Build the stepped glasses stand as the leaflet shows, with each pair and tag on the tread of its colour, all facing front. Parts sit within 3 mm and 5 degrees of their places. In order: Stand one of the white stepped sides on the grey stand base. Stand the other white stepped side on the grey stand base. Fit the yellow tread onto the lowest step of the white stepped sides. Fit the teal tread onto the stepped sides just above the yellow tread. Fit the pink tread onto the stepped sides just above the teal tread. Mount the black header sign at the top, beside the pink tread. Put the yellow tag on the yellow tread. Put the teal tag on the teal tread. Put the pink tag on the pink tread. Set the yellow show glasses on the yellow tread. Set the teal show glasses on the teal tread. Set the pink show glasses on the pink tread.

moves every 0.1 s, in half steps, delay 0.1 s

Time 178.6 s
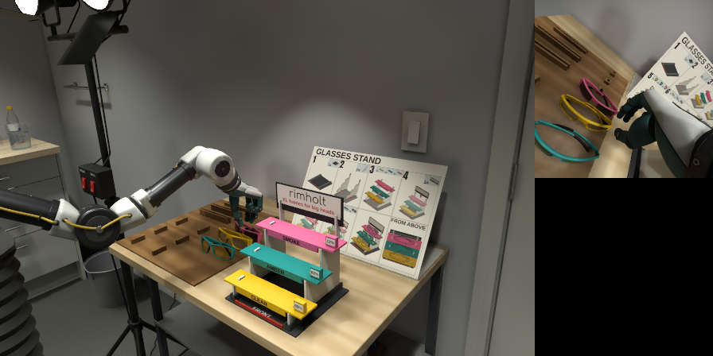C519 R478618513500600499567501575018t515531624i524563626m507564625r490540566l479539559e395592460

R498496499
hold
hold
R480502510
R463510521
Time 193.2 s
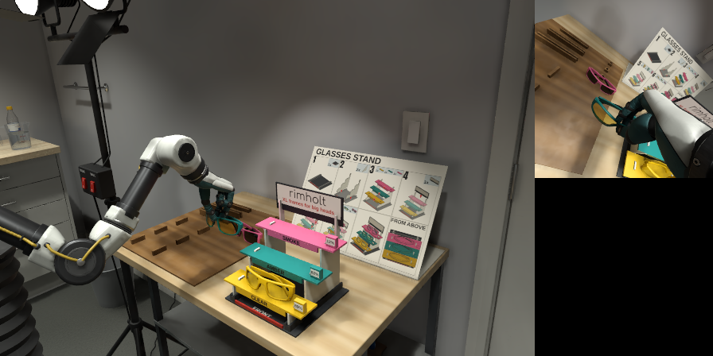C519 R463600487497600497576504565002t515538624i523553626m506555626r490542558l478541552e398598433

R515456448497510503500
R508470467
hold
hold
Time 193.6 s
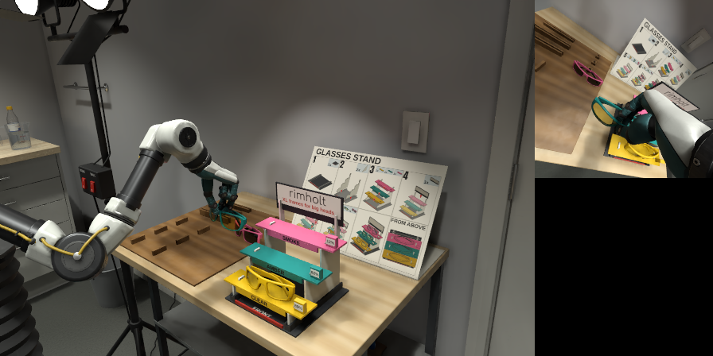C519 R466593478495600496579507561002t515538624i523553626m506555626r490542558l478541552e401594427

hold
hold
hold
B499498501
B497492505
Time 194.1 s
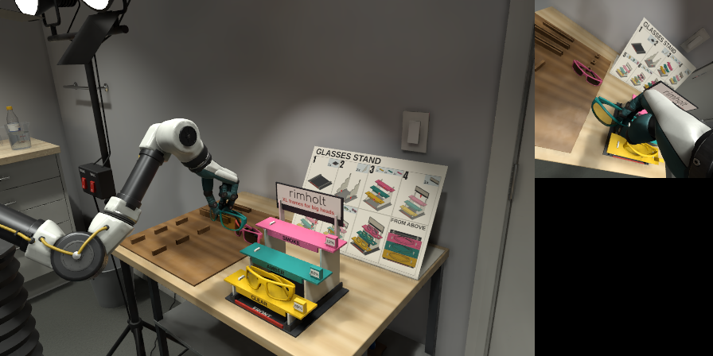C519 R466593478495600496579507561002t515538624i523553626m506555626r490542558l478541552e401594427

B494484511
R500498494500502500500 B490476516
B488470520
B486466523
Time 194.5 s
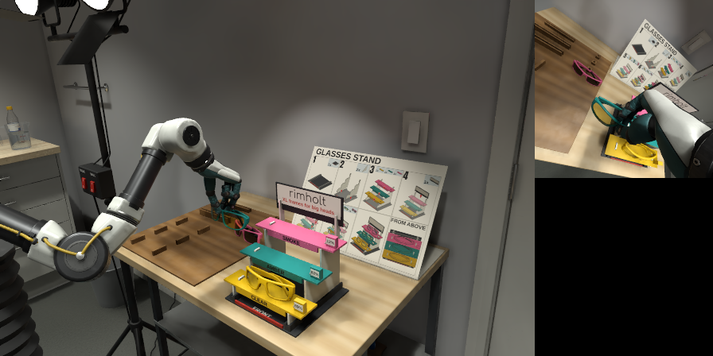C519 R469593477495600495577507563002t515538624i523553626m506555626r490542558l478541552e407594422

B485463525
B485462526
Rt502508498i500496499m499496498 B486463525
B486466523
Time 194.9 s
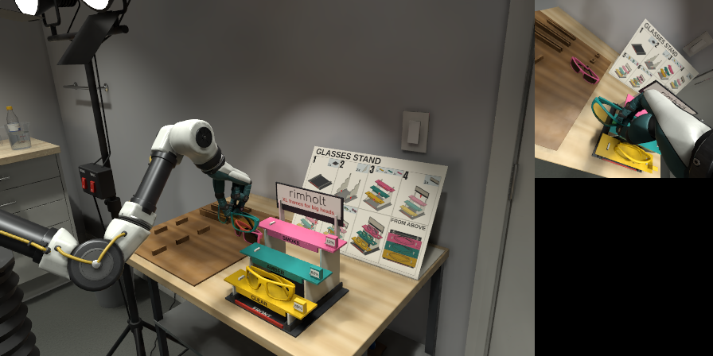C519 R474593474495600495572507569002t515538624i524553626m506555626r490542558l478541552e417594416

B488472519
B491478515
B495485510
hold
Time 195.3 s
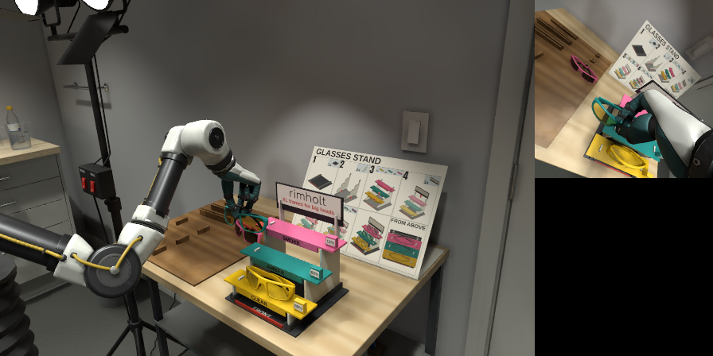C519 R479593472495600495568507573002t515538625i525554626m506555625r490542558l478541552e423594413

hold
hold
hold
hold
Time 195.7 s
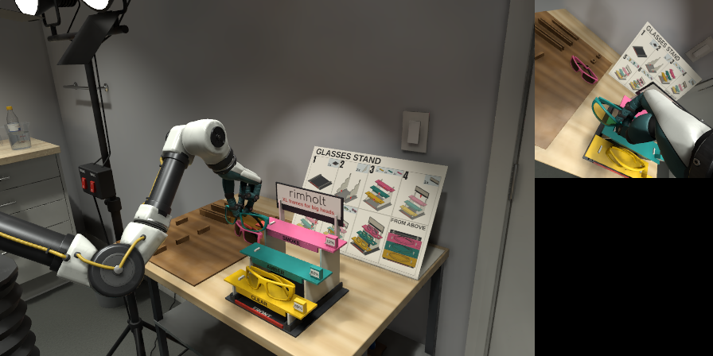C519 R478593474496600495568507573002t515538625i525554626m506555625r490542558l478541552e423594412

hold
R498496499
hold
hold
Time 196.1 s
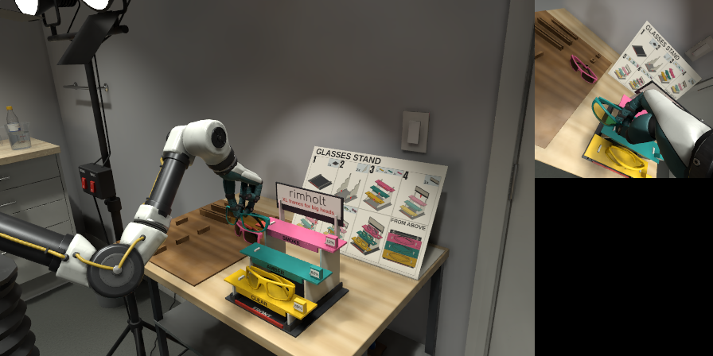C519 R479593473495600495568507573002t515538625i525554626m506555625r490542558l478541552e424594412

hold
hold
R515500486
R534504469
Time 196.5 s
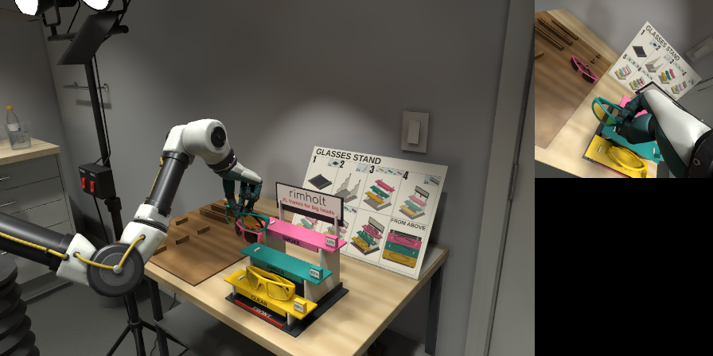C519 R479593473495600495568507573002t515538625i525554626m506555625r490542558l478541552e424593411

R556510447499502497500i498495498m500496498
R571516432500504496500
R574522427500506496500
R566530432500504496500
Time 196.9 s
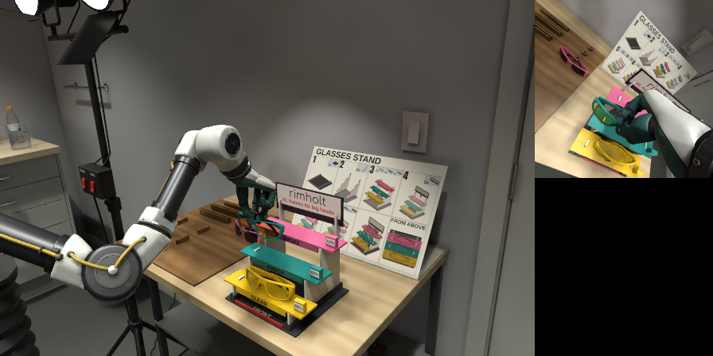C519 R491597462497600494569506572002t515537625i524553626m506555625r490542558l478541552e428588398

R546536452500504496500
R524538474
R508524491
hold
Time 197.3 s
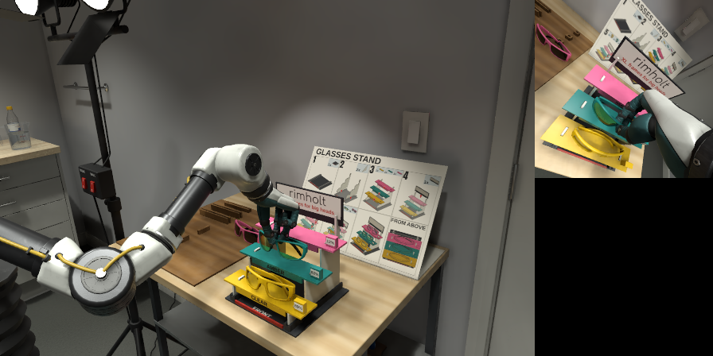C519 R500604453498600495571505570002t515537625i524553626m506555625r490542558l478541552e428587391

R497496498
hold
hold
hold
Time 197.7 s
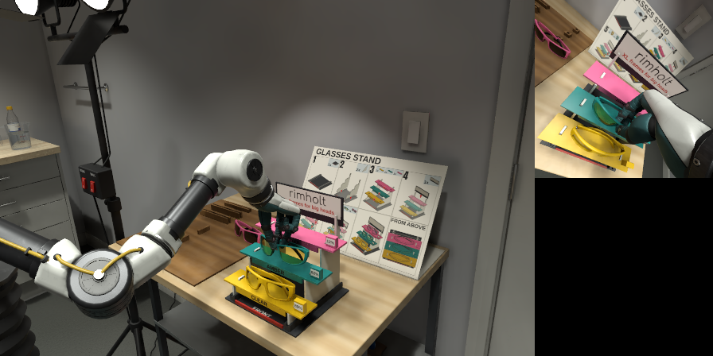C519 R500605453499600494571505570002t515537625i524553626m506555625r490542558l478541552e428587390

R501506503500498504500
R504516505501496507500
R507520508501496507500
R506514510
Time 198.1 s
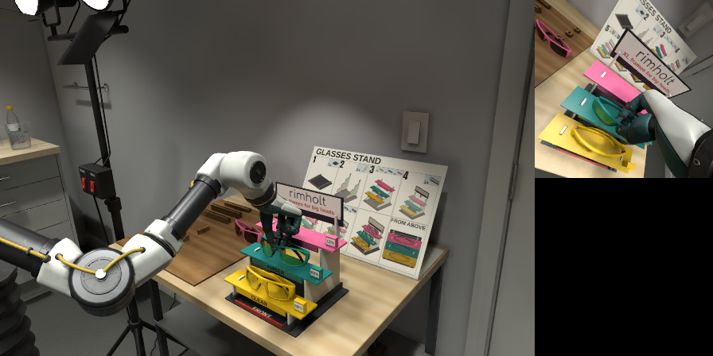C519 R501608453495600495570507571002t515537625i524553626m506555625r490542558l478541552e428587394

hold
hold
R498500499
hold
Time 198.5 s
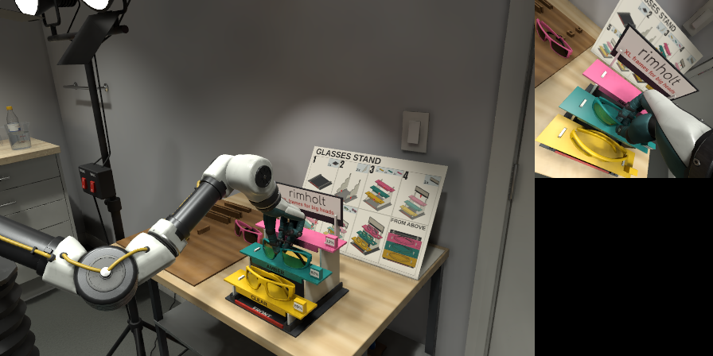C519 R502609454495600495569507572002t515537625i524553626m506554625r490542558l478541552e428588396

R497500501
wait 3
Rt501505498i500498499m500499499
Rt500501500i500499500m500499500
Rt500498500i500502500m500502500
Rt500496500i500504500m500504500
Rt500496500i500508500m500506500r500500502l500500502
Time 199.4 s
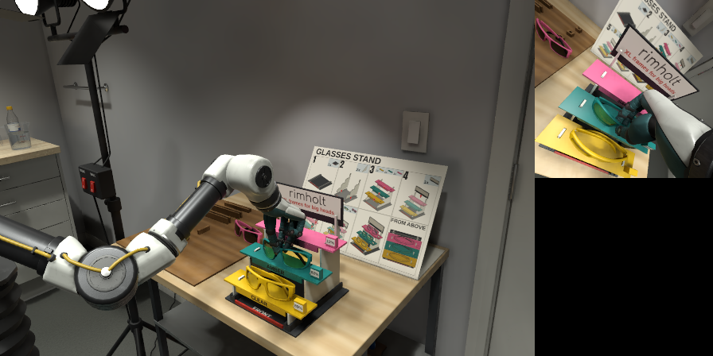C519 R502609455495600495569508572005t515535625i524554626m506556625r490542558l478541552e428588396

Rt500497500i500506500r500500503l500500503
Rt500500499i500503500r500499504l500500503
Rr500500503l501498503
Rt500501500r500500502l501498503
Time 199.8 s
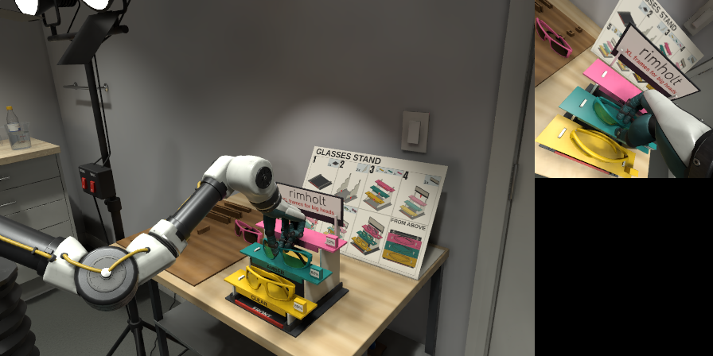C519 R502609455495600495569508572013t515533624i524561626m506560625r490541561l478541556e428588396

Rr500500502l501499503
Rr500500502l500500502
Rr500500502
Rm501500501l500500501
R497492498r500499501
R495476497
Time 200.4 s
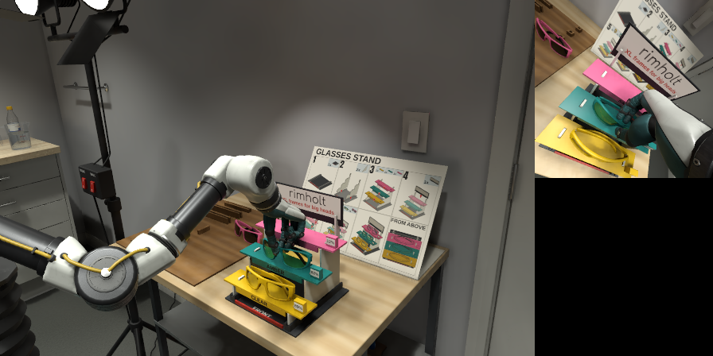C519 R502609455495600495569508572013t515533625i524561626m507561626r490541565l478539559e428588396

R490456494t500497500i500503500m500503500r500499501
R480444498497498501500
R467446506495498501500i500502500
R446454534493500501500
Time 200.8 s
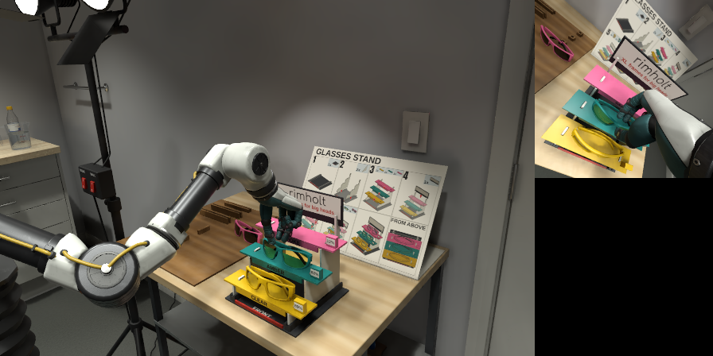C519 R499600454494600493568509572018t515531625i524563626m507563626r490540566l478539560e429585396

R430464562490502501500
R424472588492508502500
R427478603496514502500
R436486616501518503500
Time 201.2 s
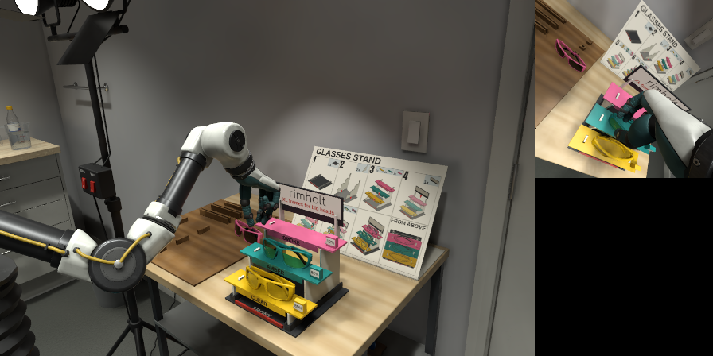C519 R485595470493599489572513568018t515530625i524563626m507564626r490540566l478539560e424591417

R452494620503518502500
R469506623505516499500
R484520625506514497500
R498538621507510495500
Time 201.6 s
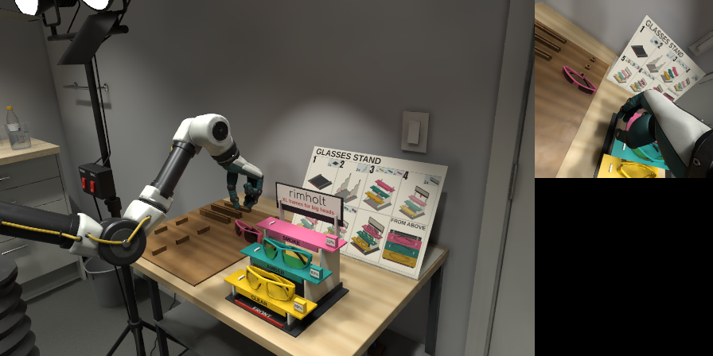C519 R479596496491599493579511560018t515530625i524563626m507564626r490540566l479539560e413590443

R509552613507506492500
R520568599507502488500
R524578583507500488500
R524572555508500491500
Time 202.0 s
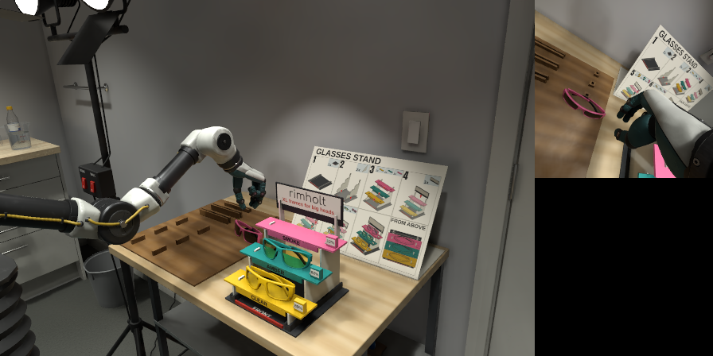C519 R482610517497600497581505558018t515530625i524563626m507564626r490540566l479539560e407585455

R520556534507500492500
R511534513
hold
hold
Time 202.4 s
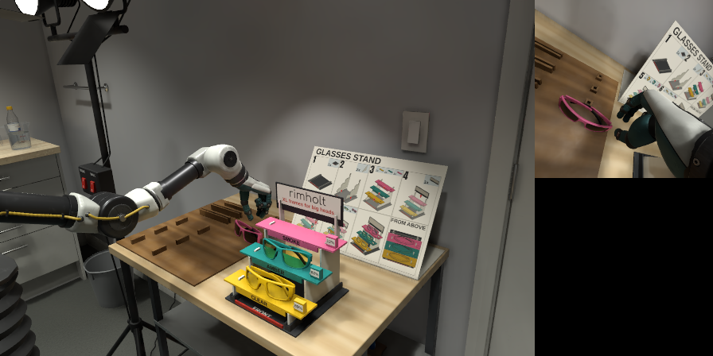C519 R485618522500600499581501559018t515530625i524563626m507564626r490540566l479539560e406584456

hold
R499496497
hold
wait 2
R484504512
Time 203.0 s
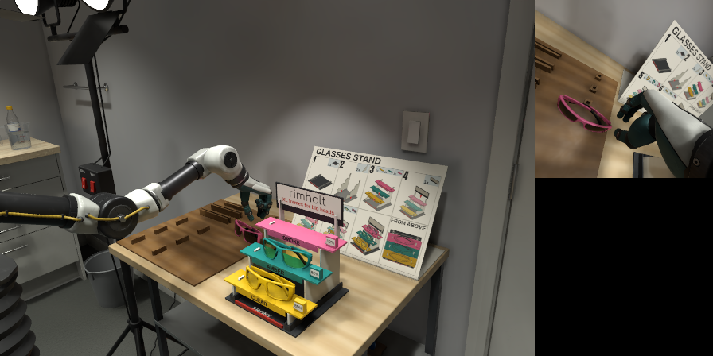C519 R486618522500600500581500558018t515530625i524563626m507564626r490540566l479539560e406584456

R468512528
R452520544500498500500
R446526550i500499500
R455536543
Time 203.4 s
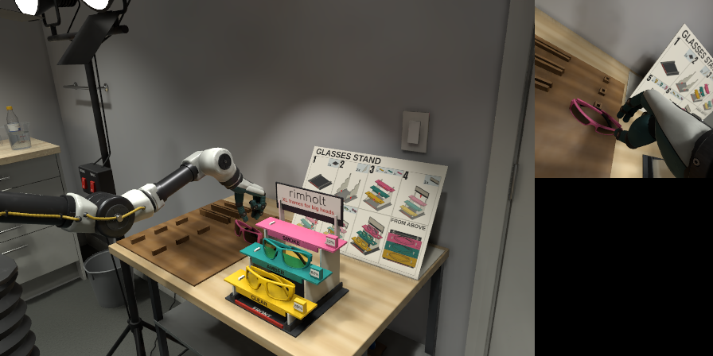C519 R478622529500600500581500559018t515530625i524563626m507564626r490540566l479539560e401585460

R468542528t500506500i500494500m499494500
R483544513i500494500
R494540503t500506499i500493499m500493499
R496526500t500506499i500493499m500494499
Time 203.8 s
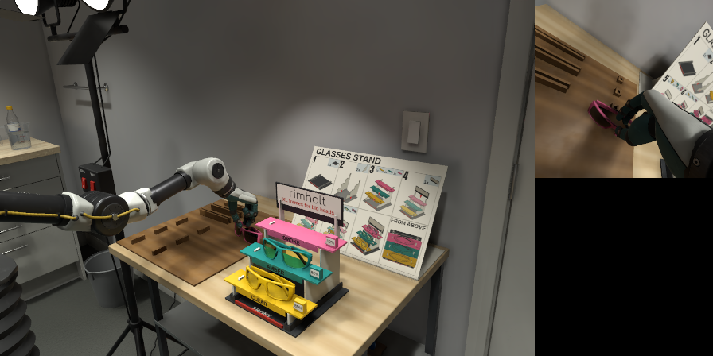C519 R474631533500600499581500559006t515536624i524557626m506557626r490540566l479539560e399585462

R497508498t500505500m500494500
Rt500499500i500498500m500495500
Rt501504498i499499499m500499498r500500499
Rt501508497i499498499m500499498r500500497l501500497
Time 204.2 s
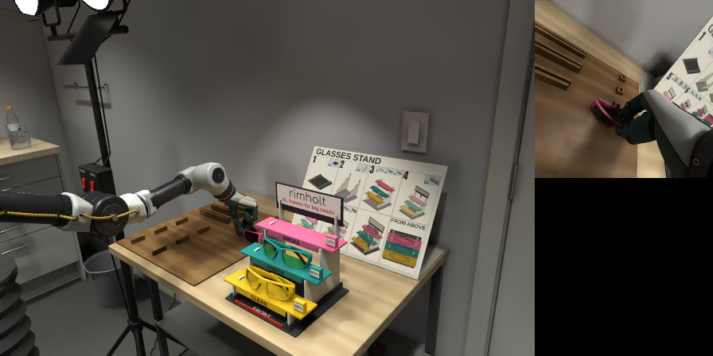C519 R474633533500600500581500559003t514536625i524553625m506553626r490540566l479539560e399585462

hold
Ri499497499m500497499r500500497
Rr500500497l500500498
Rl500500498
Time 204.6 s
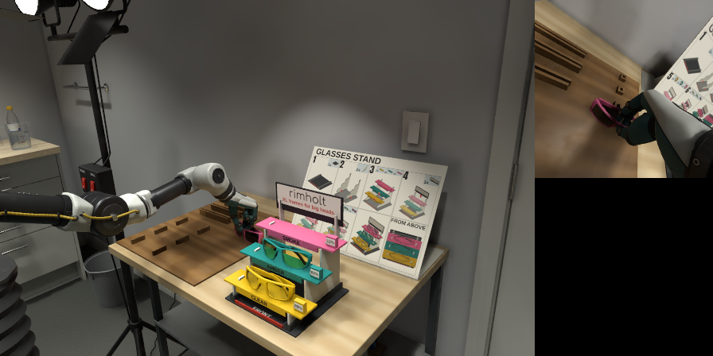C519 R474633533500600500581500559002t515538624i524554625m507555625r490540561l479539556e399585462

Rm499496498r500500497l500500498
Rl501501498
R497484498
R497462498r500501498l500501498
R499432493
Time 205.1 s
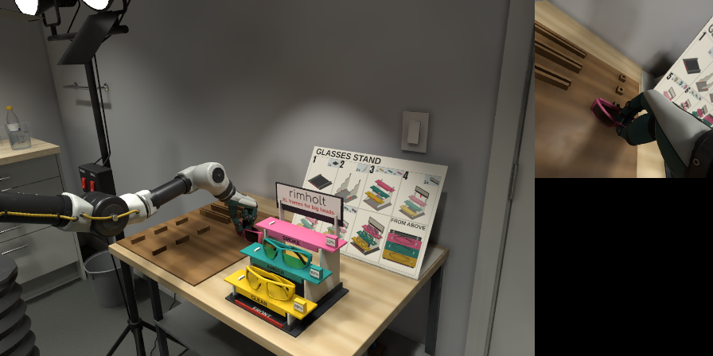C519 R474631533500600500581500559002t514538624i524554625m506554625r490540559l479540553e399585462

R501404482503502499500
R505388464502504501500r499502499
R507384444502504504500
R508392426
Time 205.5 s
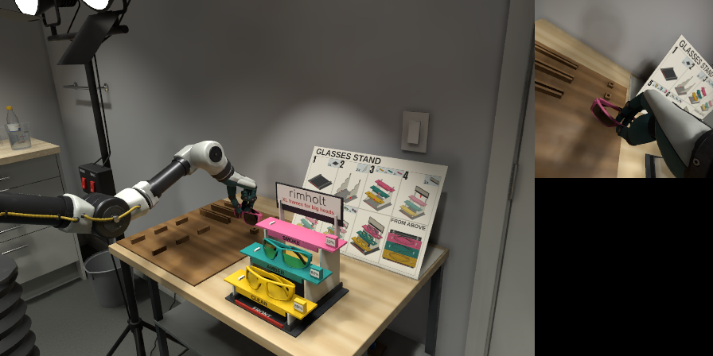C519 R476610527499600501582500557002t514538624i524554625m506554625r490542557l479541552e401586459

R507400412501500503500
R507412403499496502500
R508422397497492501500
R512434390496490500500
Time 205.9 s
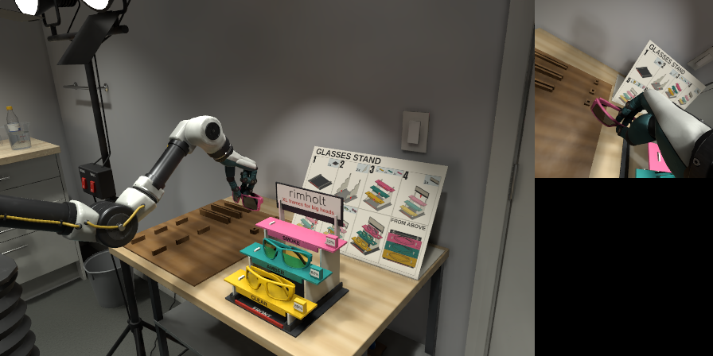C519 R477593508498600502581500559002t514538624i524554625m506554625r490542557l478541552e409589450

R518442384493486496500
R533456385491482495500
R552470389489480496500
R572486398492482498500
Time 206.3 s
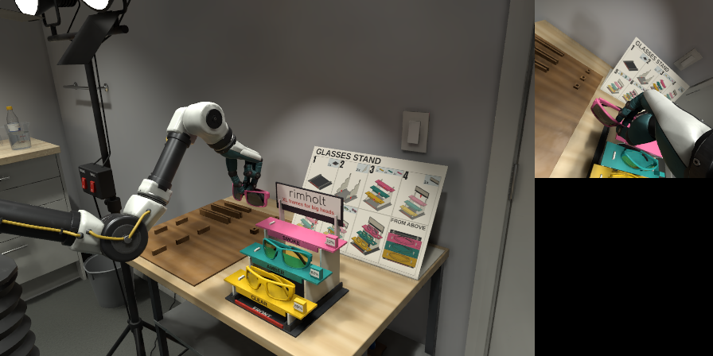C519 R484584485501600496573502568002t514538624i524554625m506554625r490542557l478541552e420588434

R586500411496486500500
R592512424502492501500
R591524434508498502500
R576532447508500502500
